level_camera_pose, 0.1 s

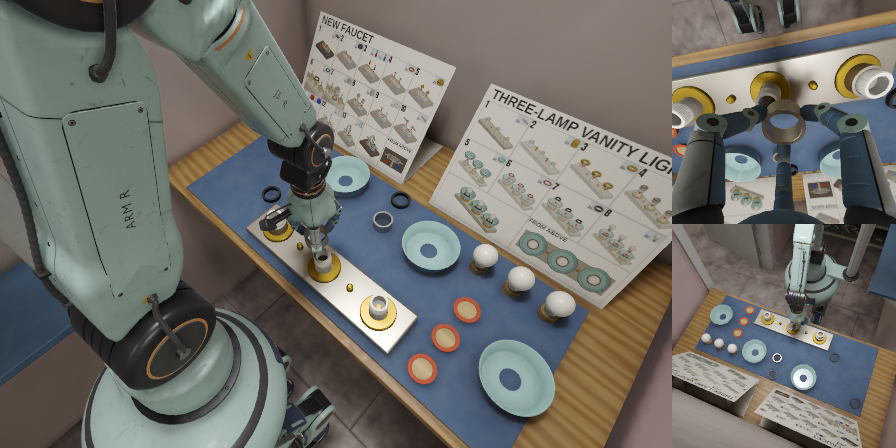R -67 603 392, 0 100 0, -12 0 99, 42, tips 0 -29 146, 25 14 146, -25 14 146. Base. Camera 743, -4 82 57, 100 4 0
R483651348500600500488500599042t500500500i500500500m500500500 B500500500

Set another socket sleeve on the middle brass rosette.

R485654343500600499488501599027t500513495i484490493m516490493
